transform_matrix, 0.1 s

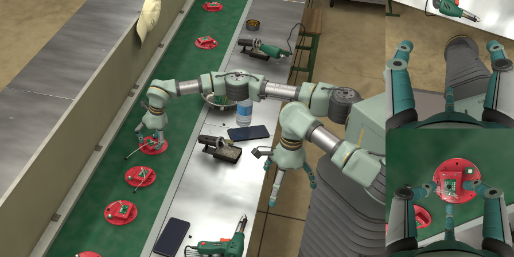R 527 -677 37, 11 -10 -99, -90 41 -14, 57, tips 0 -37 146, 33 18 146, -30 17 146. L 427 -37 309, 0 0 -100, 0 -100 0, 142, tips 0 82 147, 71 -41 147, -71 -41 147. Camera 1230 785 1402, -40 -67 -63, -86 50 2
right matrix: -0.422 -0.900 0.107 0.527 -0.906 0.413 -0.098 -0.677 0.044 -0.139 -0.989 0.037; gripper: 0.057; thumb: 0.000 -0.037 0.146; index: 0.033 0.018 0.146; middle: -0.030 0.017 0.146
left matrix: 1.000 0.002 -0.002 0.427 0.002 -1.000 0.002 -0.037 -0.002 -0.002 -1.000 0.309; gripper: 0.142; thumb: 0.000 0.082 0.147; index: 0.071 -0.041 0.147; middle: -0.071 -0.041 0.147

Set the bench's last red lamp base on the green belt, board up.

right matrix: -0.422 -0.900 0.107 0.516 -0.906 0.412 -0.098 -0.666 0.044 -0.138 -0.989 0.084; gripper: 0.077; thumb: 0.000 -0.047 0.146; index: 0.041 0.023 0.146; middle: -0.040 0.024 0.146
left matrix: 1.000 0.002 -0.001 0.427 0.002 -1.000 0.001 -0.037 -0.001 -0.001 -1.000 0.309
